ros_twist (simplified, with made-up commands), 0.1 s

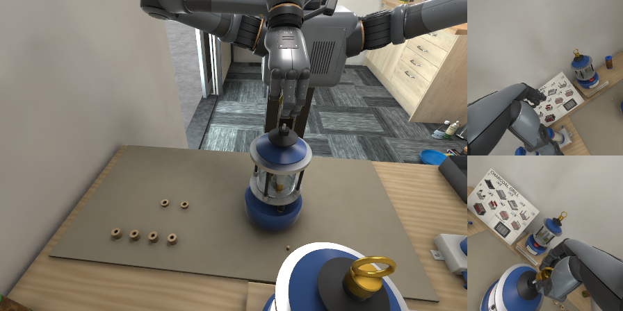R 547 -107 336, 1 0 -100, 100 5 1, 16, tips 17 30 123, 25 62 124, 6 62 125, -14 43 56. L 541 200 500, -1 0 -100, -100 0 1, 96, tips 17 13 122, 29 -106 123, 6 -107 125, -18 -107 121. Base. Camera 952 -176 562, -75 -7 -66, -8 100 -2

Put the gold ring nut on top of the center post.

right_twist: {linear: {x: 0.003, y: 0.005, z: -0.053}, angular: {x: 0.00, y: 0.00, z: -0.17}}
right_gripper: {position: 0.001}
right_thumb: {thumb_x: 0.000, thumb_y: 0.000, thumb_z: 0.000}
right_index: {index_x: 0.000, index_y: 0.000, index_z: 0.000}
right_middle: {middle_x: 0.000, middle_y: 0.000, middle_z: 0.000}
right_ring: {ring_x: 0.000, ring_y: 0.000, ring_z: 0.000}
left_twist: {linear: {x: 0.000, y: 0.000, z: 0.000}, angular: {x: 0.00, y: 0.00, z: 0.00}}
left_gripper: {position: 0.096}
left_thumb: {thumb_x: 0.000, thumb_y: 0.000, thumb_z: 0.000}
left_index: {index_x: 0.000, index_y: 0.000, index_z: 0.000}
left_middle: {middle_x: 0.000, middle_y: 0.000, middle_z: 0.000}
left_ring: {ring_x: 0.000, ring_y: 0.000, ring_z: 0.000}
cmd_vel: {linear: {x: 0.000, y: 0.000}, angular: {z: 0.00}}
